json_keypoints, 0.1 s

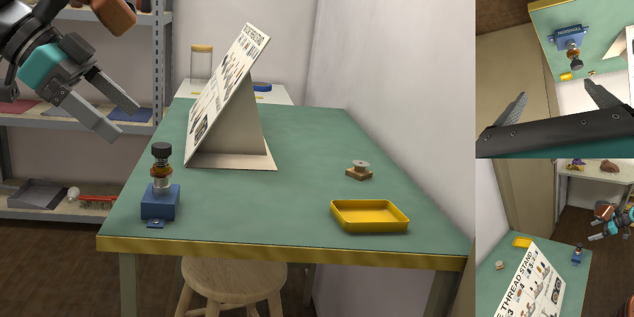R 659 -66 169, 76 7 -64, -9 100 0, 110. Camera 832 -602 335, -2 93 -36, 100 5 7
{"arm": {"points": [567.6, -74.6, 246.3, 665.3, -130.7, 169.3, 653.2, -1.2, 169.5]}}

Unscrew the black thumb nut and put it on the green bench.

{"arm": {"points": [570.4, -71.5, 247.9, 663.0, -128.4, 165.3, 657.8, 1.3, 172.6]}}
